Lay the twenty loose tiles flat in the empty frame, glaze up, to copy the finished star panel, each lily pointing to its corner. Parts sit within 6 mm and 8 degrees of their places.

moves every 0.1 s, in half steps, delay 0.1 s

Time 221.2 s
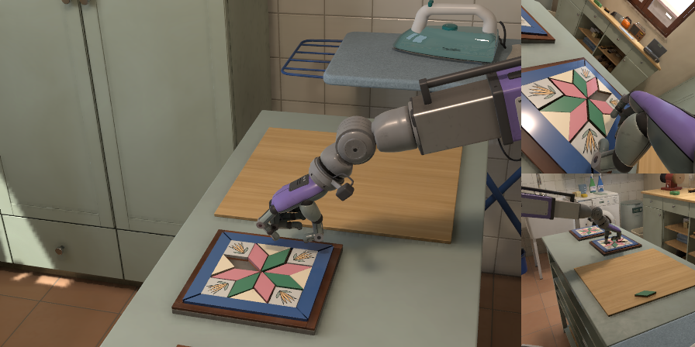C528 R510686545499600499400500509021t517520605i517576605m506536586r491531576l481532567e564629545

R556498607500482500500l501500503
R556498607502482500500
R557500605502480498500
R559500605500480498500l500500501
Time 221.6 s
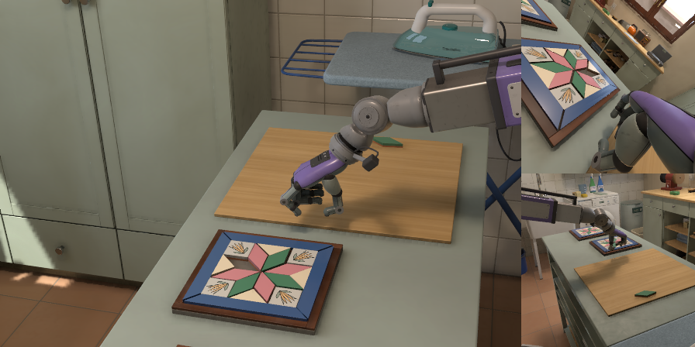C528 R521686566499600499400499496021t517520605i517576605m506536586r491531579l482532570e573629565

R557498605500480500500
R558498607500482500500
R557498605502482498500
R558500607502482498500
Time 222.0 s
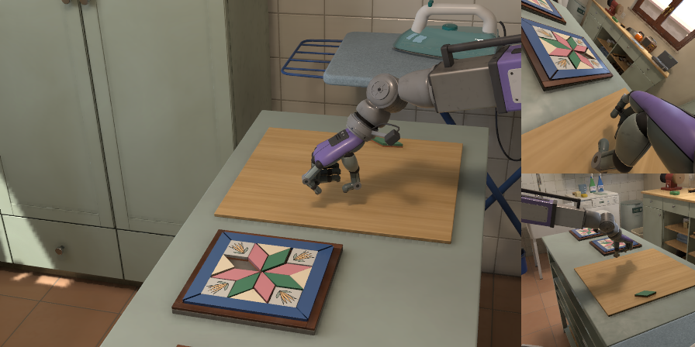C528 R532686587499600499402499482021t517520605i517576605m506536586r491532579l482532570e580629586

R557498605500480500500
R558498607500480500500
R557498605500480498500
R557500605500482498500
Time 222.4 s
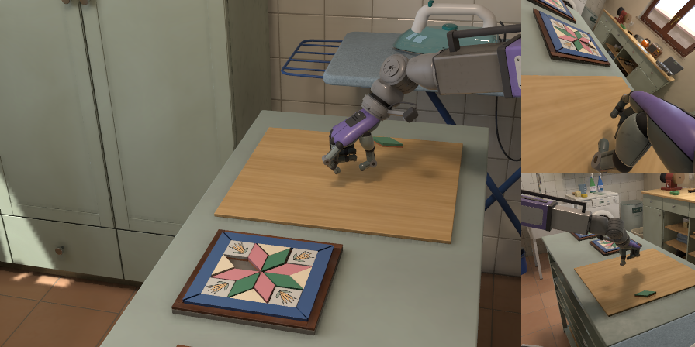C528 R543686608499600499405499469021t517520605i517576605m506536586r491532579l482532570e587629607

R557500605500482498500
R557498605502482498500
R557498605502480498500
R557498605500480500500
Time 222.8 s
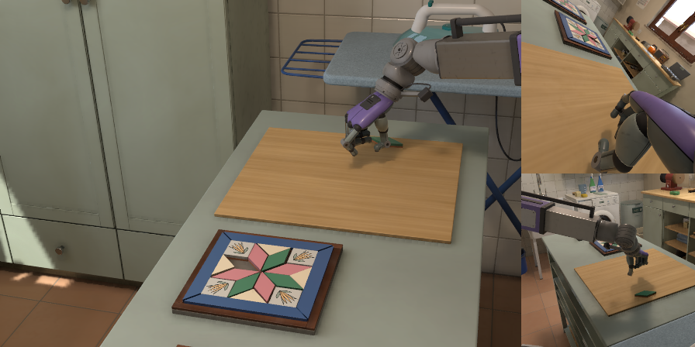C528 R554686629499600500410499457021t517520605i517576605m506536586r491532579l482532570e594629628

R553506599500482500500
R548516590500484498500
R540522573500488498500
R528518552500492498500
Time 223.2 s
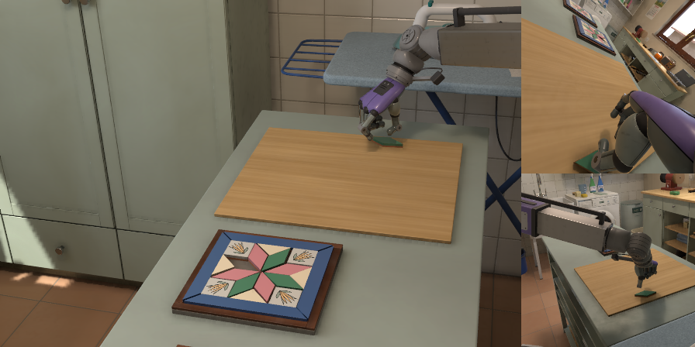C528 R563688648500600499415499447021t517520605i517576605m506536586r491532579l482532570e599632648

R517510528502494500500
R507504511
hold
hold
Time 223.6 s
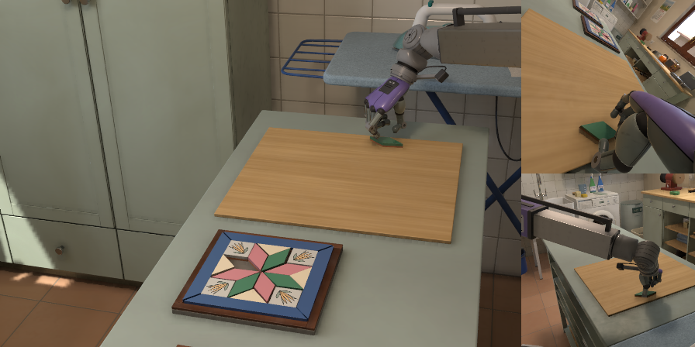C528 R566690654499600500417499444021t517520605i517576605m506536586r491532579l482532570e600634652

hold
hold
hold
R500498496
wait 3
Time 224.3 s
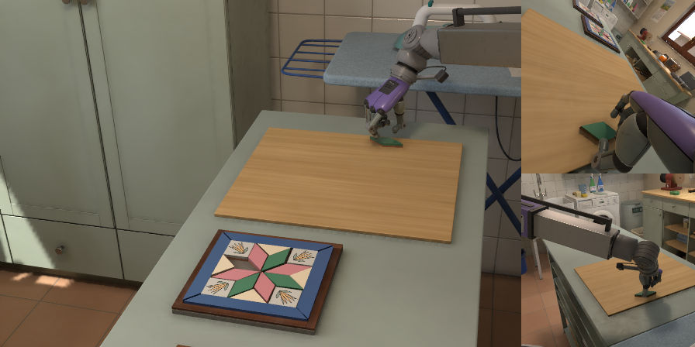C528 R566690653500600500417500444021t517520605i517576605m506536586r491532579l482532570e600634651

R502506498
R502514498500500498500
R502522500
R500522500
